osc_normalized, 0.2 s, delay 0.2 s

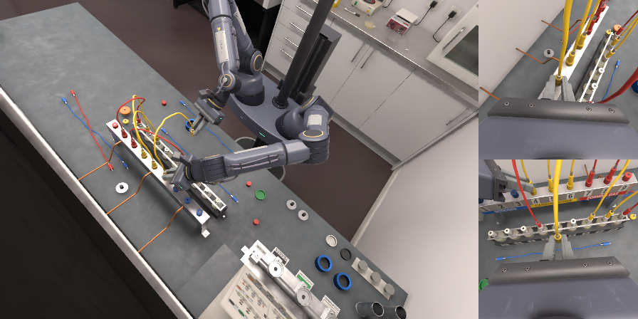R 498 -74 205, 67 -5 -74, -7 -100 1, 11. L 683 -7 174, 31 -64 -70, -90 -44 0, 11. Base. Camera 903 345 956, -49 -24 -84, -67 72 18

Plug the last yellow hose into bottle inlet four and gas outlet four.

[0.009, 0.000, -0.005, 0.000, 0.000, 0.000, 0.99, 0.007, -0.006, 0.081, -0.026, -0.017, 0.002, 0.99, 0.000, 0.000, 0.000]
